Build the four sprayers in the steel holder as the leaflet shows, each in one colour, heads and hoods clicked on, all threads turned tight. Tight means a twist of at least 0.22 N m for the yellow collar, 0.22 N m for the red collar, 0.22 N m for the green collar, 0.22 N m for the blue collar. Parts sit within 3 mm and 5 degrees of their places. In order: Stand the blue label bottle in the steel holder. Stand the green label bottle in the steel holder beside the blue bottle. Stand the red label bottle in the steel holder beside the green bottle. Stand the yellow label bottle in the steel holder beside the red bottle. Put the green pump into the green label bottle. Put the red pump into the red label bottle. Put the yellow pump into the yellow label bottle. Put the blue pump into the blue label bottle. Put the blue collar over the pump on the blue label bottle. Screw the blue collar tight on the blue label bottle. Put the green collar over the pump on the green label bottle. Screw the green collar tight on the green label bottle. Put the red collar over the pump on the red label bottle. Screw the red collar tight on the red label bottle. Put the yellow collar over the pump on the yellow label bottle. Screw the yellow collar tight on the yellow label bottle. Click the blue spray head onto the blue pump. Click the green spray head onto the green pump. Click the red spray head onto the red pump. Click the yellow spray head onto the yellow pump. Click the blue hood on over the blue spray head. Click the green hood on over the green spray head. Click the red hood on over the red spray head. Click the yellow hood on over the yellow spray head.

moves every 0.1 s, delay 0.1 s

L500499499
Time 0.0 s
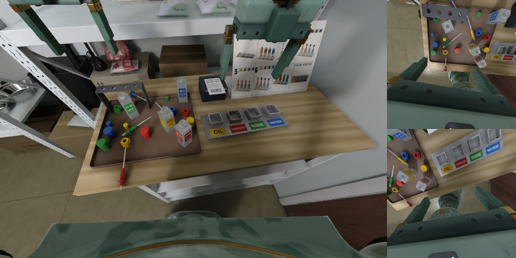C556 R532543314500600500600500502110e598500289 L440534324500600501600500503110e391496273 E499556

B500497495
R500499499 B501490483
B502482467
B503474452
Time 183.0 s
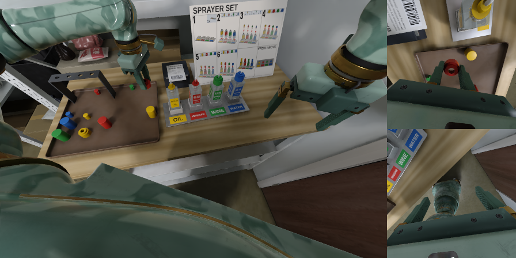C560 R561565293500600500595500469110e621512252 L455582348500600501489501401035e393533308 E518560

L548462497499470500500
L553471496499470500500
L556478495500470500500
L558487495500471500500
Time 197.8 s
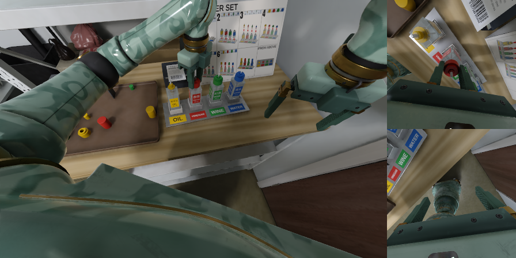C560 R561565292500600500595500469110e620512251 L501582345499600501561500579035e437554323 E518560

L500499499499448500500e494486502
L500499500499447501500
L500499500500447501500
L500499499500447500500
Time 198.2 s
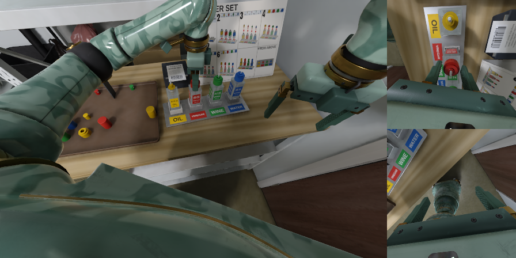C560 R561566293500600500595500469110e621513252 L501582345499600499491500600046e435548324 E518560

L499499499500448500500
L499499500500448501500
L500499500500447501500e498487501
L500499499500447500500
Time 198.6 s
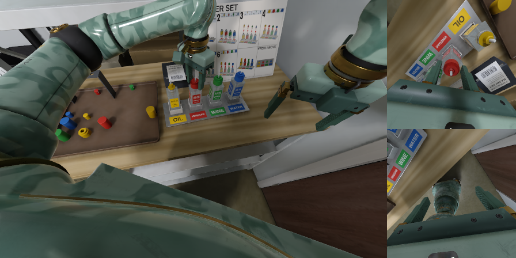C560 R561566293500600500595500469110e621513252 L501582344500600500421500562046e433540325 E518560

L500500499499448500500
L500499500499448500500
L500499500500447501500
L500499499500447501500
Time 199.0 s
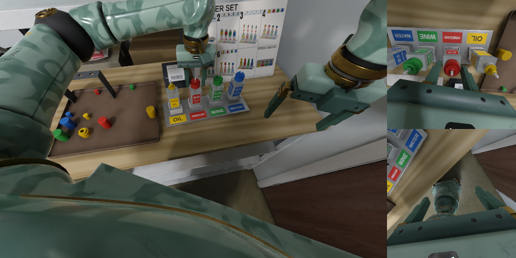C560 R561565293500600500595500469110e621512252 L501582345501600499401500485046e432534325 E518560

L500499499500448501500
L499499499500448501500
L500500499500448500500
L500500500500449500500
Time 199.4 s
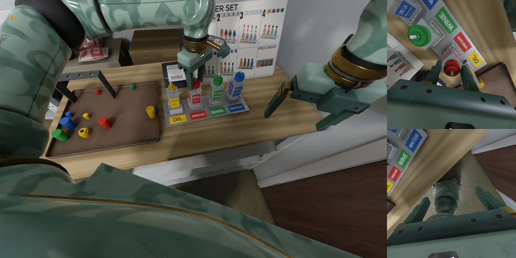C560 R561565293500600500595500469110e620512252 L501582344500600500444500417046e431526324 E518560

L500499500499459500500
L500499499499475500481
L500499499500507500500
L500499499500538500500
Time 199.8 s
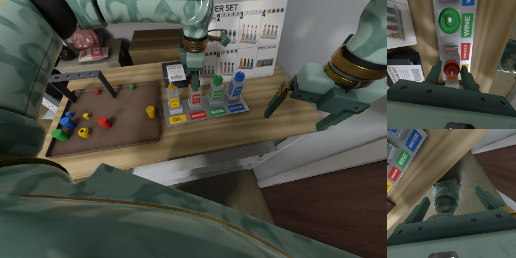C560 R561565293500600500595500469110e620512252 L501582344501600500501500400035e432522324 E518560

L499500499500551500500
L499500500500553499500
L500500500500553499500
L500500499500553499500
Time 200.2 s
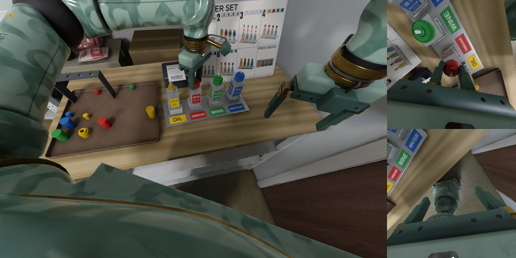C560 R561565293500600500595500469110e620512251 L501582344500600500438500422035e431528325 E518560

L500500499501553499500
L500499499501553499500
L500499500500552499500
L501500500500552499500
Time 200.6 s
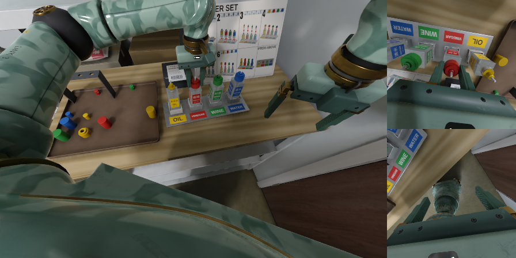C560 R561565293500600500595500469110e621512251 L501582344500600500400500493035e432534325 E518560

L501500499500553498500
L500500499500553498500
L500500499500552499500
L501500499500553499500
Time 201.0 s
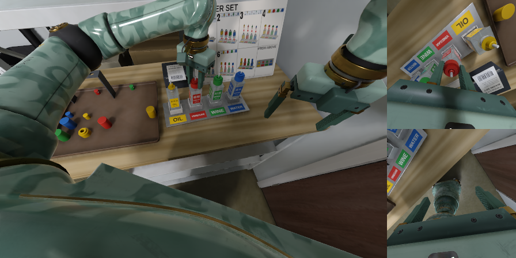C560 R561565293500600500595500469110e621512251 L501582345499600500426500567035e433541325 E518560

L501499499500553499500
L500499499500552499500
L500500499499552499500
L500500499499551499500e507519497
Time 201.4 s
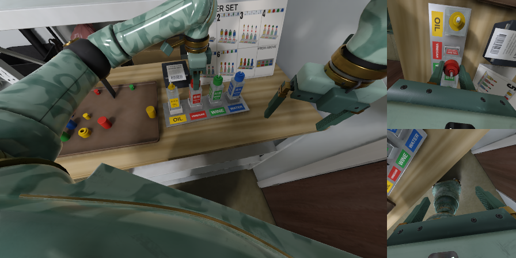C560 R561565293500600500595500469110e620512251 L501582345499600501498499600035e435548324 E518560

L500500499500542499500
L500500499500530500500
L500499499500515500500
L500499499500504500500
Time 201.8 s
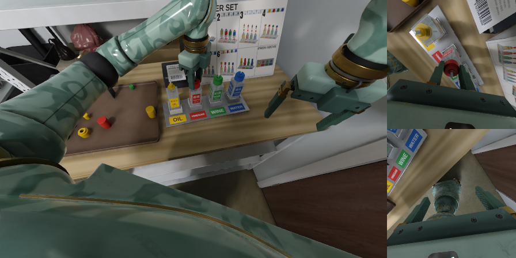C560 R561565292500600500595500469110e620512251 L501582344499600500558500581035e437554323 E518560

hold
hold
L500500499499478500511
L500500499499455500500
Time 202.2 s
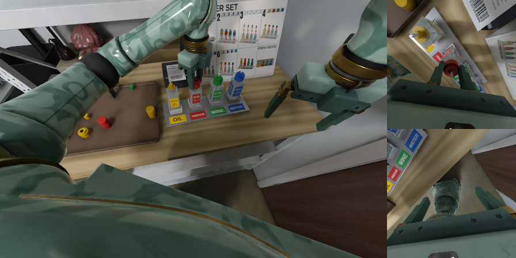C560 R561565292500600500595500469110e620512251 L501582344499600500557500582035e437554323 E518560

L499499499500448501500
L499499500500448501500
L500499500500447500500e495487502
L500499499500447500500
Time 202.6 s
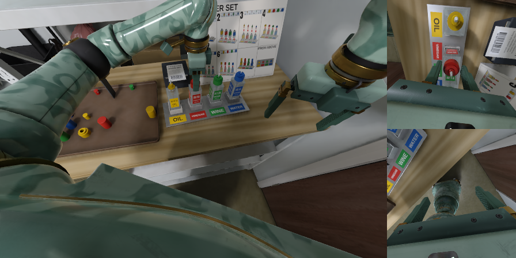C560 R561565293500600500595500469110e620512251 L501582344499600500482500598046e435547324 E518560

L500499499500448500500
L500499499499448500500
L500500499499448500500
L499500500500448501500
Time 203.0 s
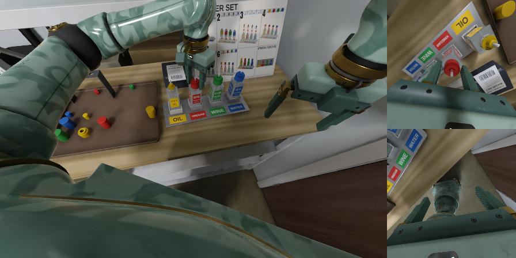C560 R561565292500600500595500469110e620512251 L501582344500600499416500554046e433540325 E518560

L499499500500448501500
L500499499500448500500
L500499499499448501500
L500499500499448501500
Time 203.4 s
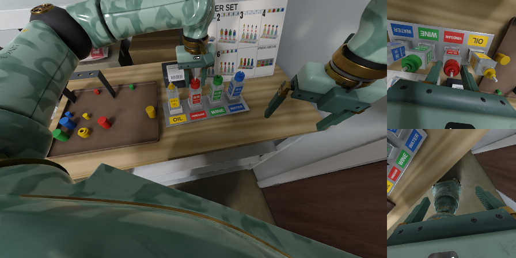C560 R561565292500600500595500469110e620512251 L501582344500600500403500476046e431533325 E518560

L500499500500448500500
L500499499500448500500
L500499499500448501500
L500500499499448501500
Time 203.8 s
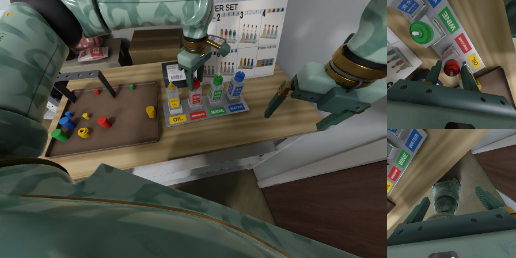C560 R561565292500600500595500469110e620512251 L501582344501600500450500413046e431526324 E518560

L500500500499448501500
L500499500500448501500
L499499499500448500500
L499499499500449500500
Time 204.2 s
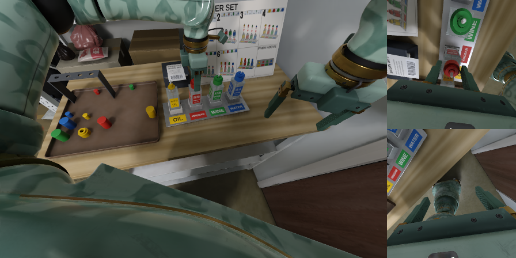C560 R561565292500600500595500469110e620512251 L501582344500600500528500404046e432519324 E518560

L500499500500459501500
L500499500500475500481
L500499499500507500500
L499500499500538500500
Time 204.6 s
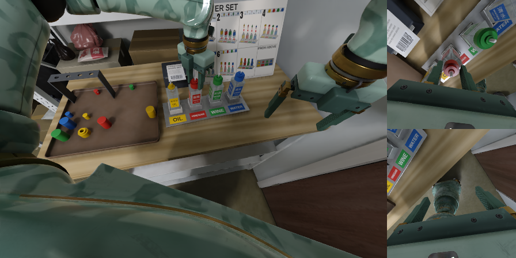C560 R561565292500600500595500469110e620512251 L501582344500600501570500428035e433514323 E518560

L500500499500551499500
L500500499500553499500
L500500499500553499500
L500500499500553499490
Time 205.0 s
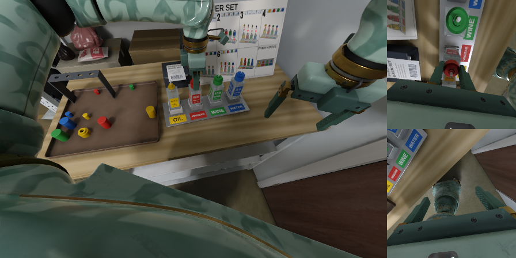C560 R561565292500600500595500469110e620512251 L501582344500600500501500400035e432521324 E518560

L500500499500553499500
L500500499500553499500
L500500499500553499500
L501500499500553499500
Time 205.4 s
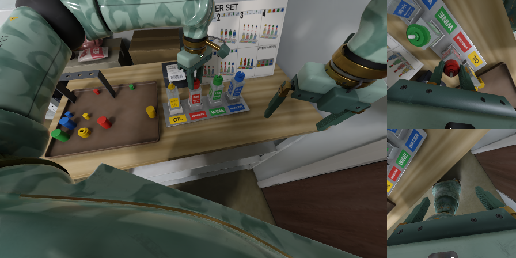C560 R561565292500600500595500469110e620512251 L501582344500600500427500431035e431528325 E518560

L501500499500552499500
L501500499500552499500
L500500500500553499500
L500500500500553498500
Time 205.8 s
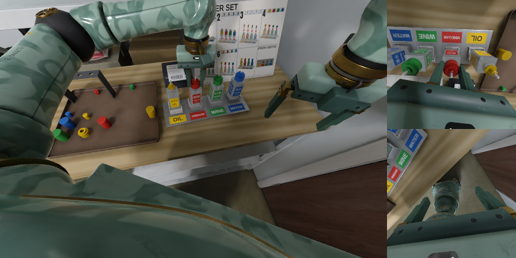C560 R561565292500600500595500469110e620512251 L501582344499600500400499505035e432535325 E518560

L500500499500552498500
L501500499500553499500
L501500499500553499500
L500500499499550498500
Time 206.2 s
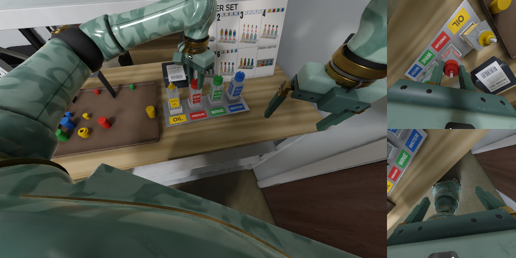C560 R561565292500600500595500469110e620512251 L501583344499600500436499577035e433541325 E518560

L501500499499541498500
L501500499499531499500
L500499499500518500500
hold
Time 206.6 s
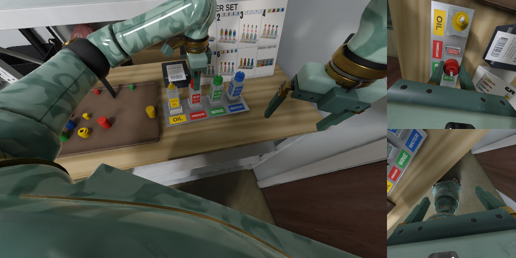C560 R561565292500600500595500469110e620512251 L501583344499600500485500599035e434547324 E518560

hold
L499499499500501500515
hold
hold
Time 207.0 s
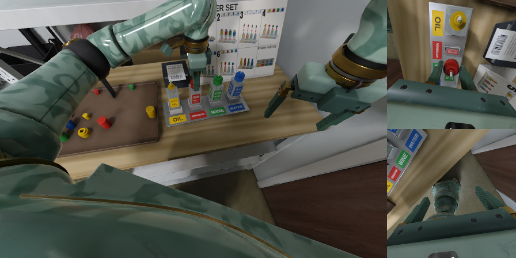C560 R561565292500600500595500469110e620512251 L501583344499600500487500599050e434547324 E518560

hold
L500499500
L500493499
L498486499500499500500
L490479496500493500500
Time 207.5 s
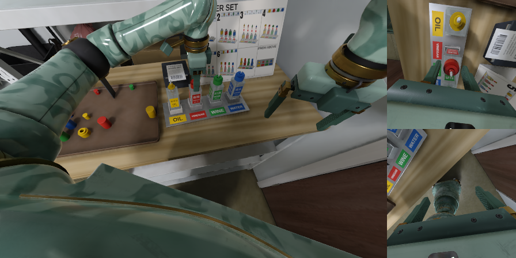C560 R561565292500600500595500469110e620512251 L501581344499600500488500599050e434546324 E518560

L479476492500485500500
L463481488499476500500
L450491483499467500500
L443498481499463500500
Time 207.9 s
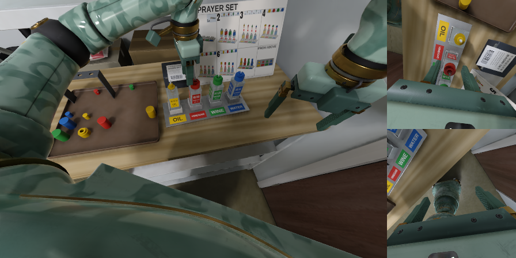C560 R561565292500600500595500469110e620512251 L491573341500600500466500594050e424537323 E518560

L441501480499462501500
L441504480499461501500
L442507480499461501500
L442508480499461501500
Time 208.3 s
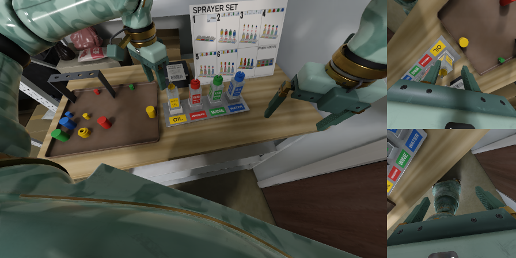C560 R561565292500600500595500469110e620512251 L466573333501600501420500560050e398533312 E518560

L442509480499461501500
L442511480499461501500
L442513480499461501500
L442514481499461501500
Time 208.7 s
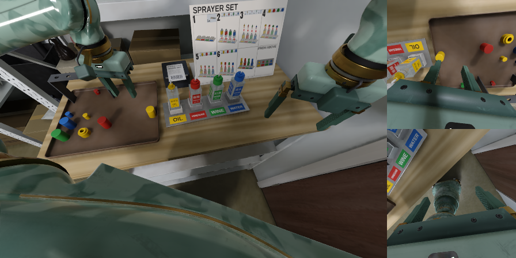C560 R561565292500600500595500469110e621512251 L440577324501600501400501505050e377533291 E518560

L443515481499461501500
L444517481500461501500
L445518482500462501500
L447521483500463500500
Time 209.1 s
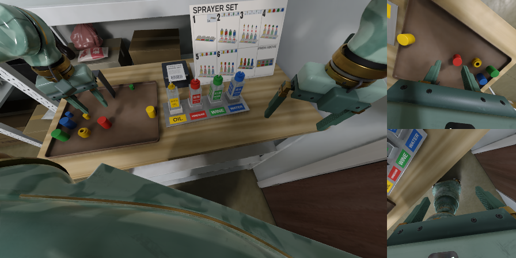C560 R561565292500600500595500469110e621512251 L415584315500600500415501447050e365532263 E518560

L452523484500466501500e498498457
L465522488500474501500e500501472
L479518493500482501500e500501484
L490513497500491501500
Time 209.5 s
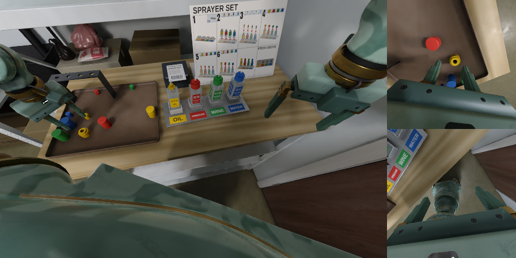C560 R561565293500600500595500469110e621512252 L395594309500600500451501413050e364531244 E518560

L496508499500496500500
L499503499500499500500
hold
hold
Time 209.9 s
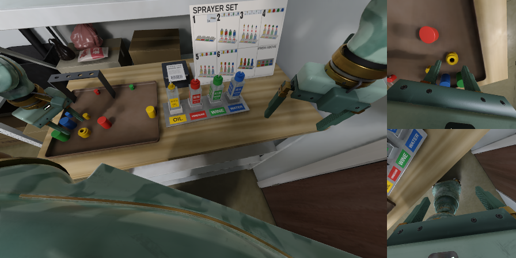C560 R561565293500600500595500469110e621512251 L392598308500600500460500408050e364531242 E518560

hold
hold
L501505499
L502511498500499500500
L502518499
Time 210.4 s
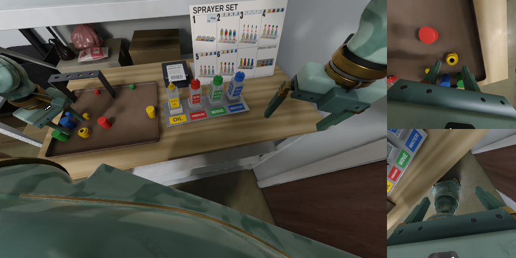C560 R561565293500600500595500469110e621512252 L392599307500600500459500409050e364531242 E518560

L501523499
L500519499
L500512500e500505503
L500507500
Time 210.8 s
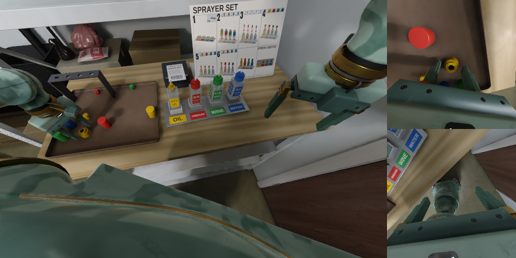C560 R561565292500600500595500469110e621512251 L393608307500600500460500408050e364532244 E518560

L499505500
hold
hold
L501499499
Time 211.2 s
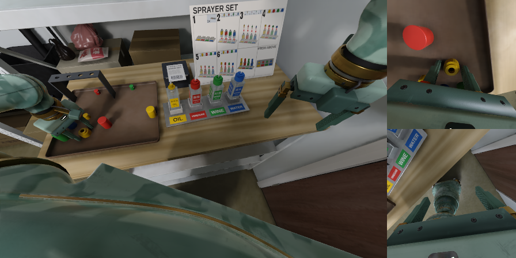C560 R561565293500600500595500469110e621512252 L393611307500600500460500408050e364533245 E518560

L501499499500500500460
L500500500500500500460
L500500500500500500465
hold
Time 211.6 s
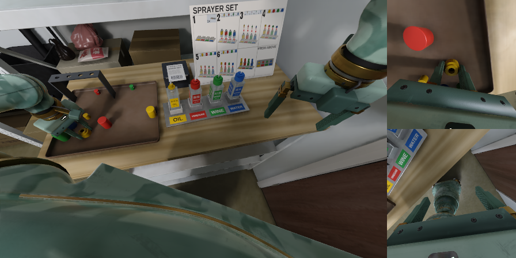C560 R561565293500600500595500469110e621512252 L393611307500600500460500408035e364533245 E518560

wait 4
L500496500
L500490500
L501483500500498500500
L505476501500493500500
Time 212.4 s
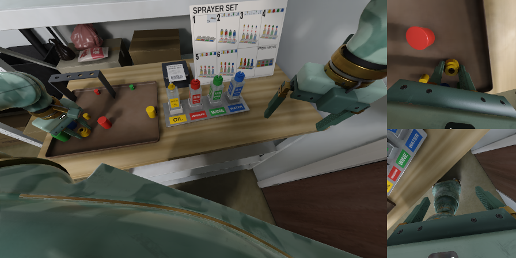C560 R561565293500600500595500469110e621512251 L393609307500600500460500408035e364533245 E518560

L518469506500482500500
L532465511499470500500e500496524
L543467515499464500500e502498538
L549471517499462500500e504500547
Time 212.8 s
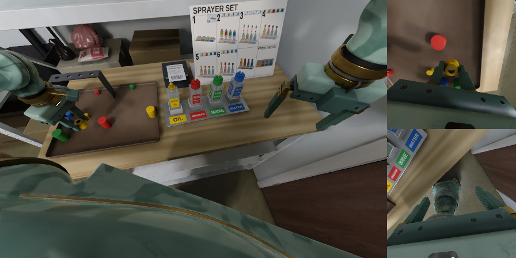C560 R561565293500600500595500469110e621512252 L401596310500600501486501401035e364530249 E518560

L552475517499461499500
L553476518499461499500
L554479519499461500500
L555480520500462500500
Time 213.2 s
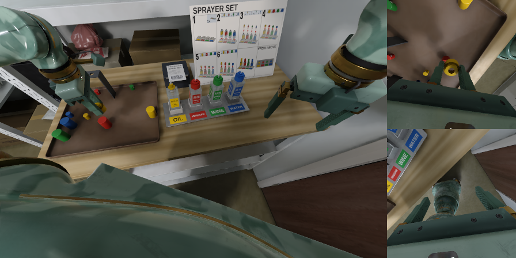C560 R561565293500600500595500469110e621512252 L423584318500600500544500410035e368532272 E518560

L555481519500462500500
L555482519500461500500
L555483519500461500500
L555484519500461500500
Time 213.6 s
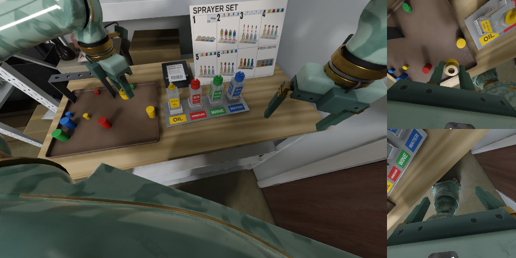C560 R561565293500600500595500469110e620512252 L447575327499600500587501451035e383535298 E518560

L553486518501462500500
L550489517501465500500
L540493514501473500500
L528496510501481499500
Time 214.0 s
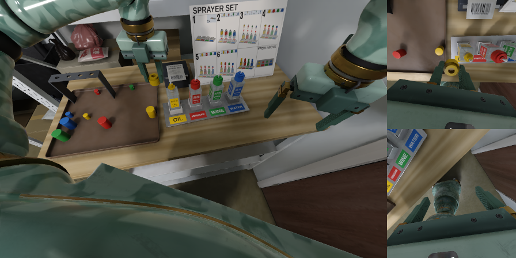C560 R561565293500600500595500469110e620512252 L470569336499600500600501505035e404528315 E518560

L515499506501489499500
L507501502
L503501501500499499500
hold
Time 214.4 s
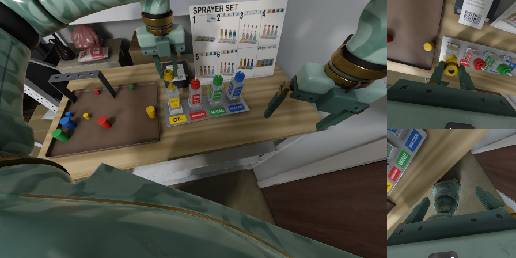C560 R561565293500600500595500469110e620512252 L479569339499600501597501523035e411526319 E518560

hold
hold
hold
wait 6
L499504499
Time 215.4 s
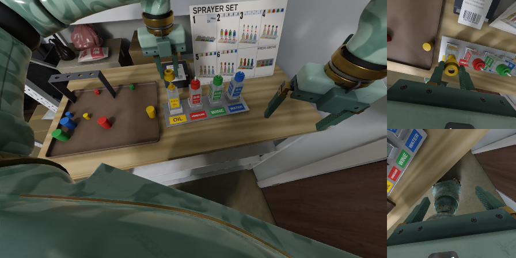C560 R561566293500600500595500469110e620512252 L479569339500600500597500524035e411526319 E518560

L500509499
L500512499
L500515500
L500517500
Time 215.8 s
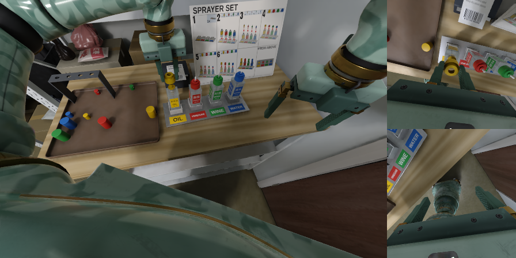C560 R561565293500600500595500469110e620512251 L479572339500600500597500524035e411528319 E518560

L500516499
L500512499
L500507499
hold
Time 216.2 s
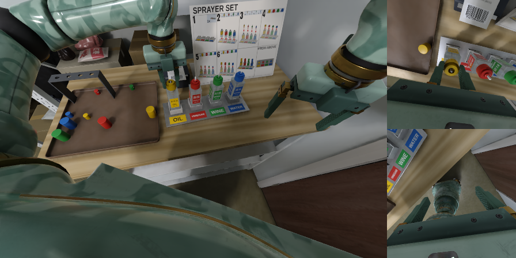C560 R561565293500600500595500469110e620512251 L479579339500600500597500524035e411532319 E518560

hold
hold
L500500500500523499500
L500501500500546499500
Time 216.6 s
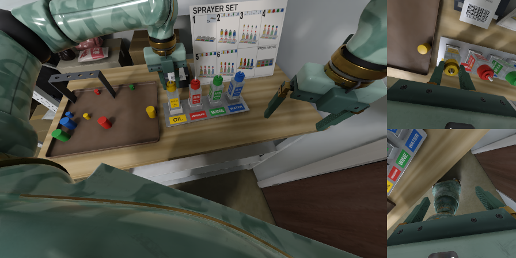C560 R561566293500600500595500469110e620512252 L479580339500600501598500519035e411532319 E518560

L500501499500553499500
L500501499500554499500
L500501500500554499500e503518500
L500501500500554499500
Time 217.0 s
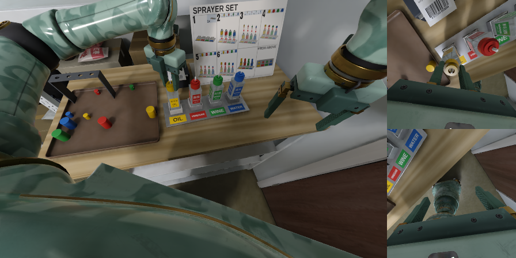C560 R561566293500600500595500469110e620512252 L479580339500600501581500441035e411538319 E518560

L500501499500554499500
L501501499500554499500e505518500
L501501499500554499500
L500501499500554499500
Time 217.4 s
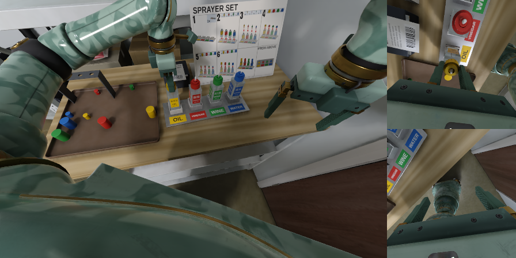C560 R561565293500600500595500469110e621512251 L479580339500600500511500401035e413545319 E518560

L500501499500554499500e501506499
L500501499500554500500e500498500
L500501499500554500500e500500500
L500501499500554499500e501502500
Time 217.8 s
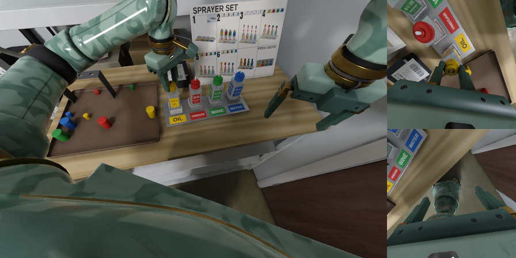C560 R561565293500600500595500469110e620512252 L479580339500600500434500425035e414548319 E518560

L500501499500554499500e500501500
L500501499500554499500e500500500
L500501499500554499500e500501500
L500501499500554499500e500501500
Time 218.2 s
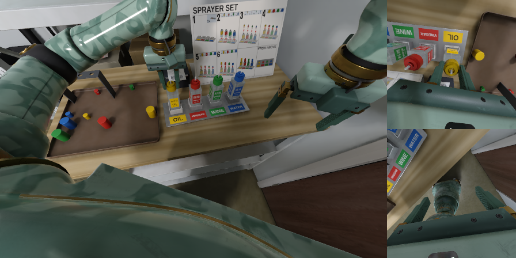C560 R561565293500600500595500469110e620512252 L479580339500600499400500498035e414548319 E518560

L500501499500554499500e500502500
L500501499500554499500e499501499
L500501499500554499500e499501499
L500501499500554498500e499502499
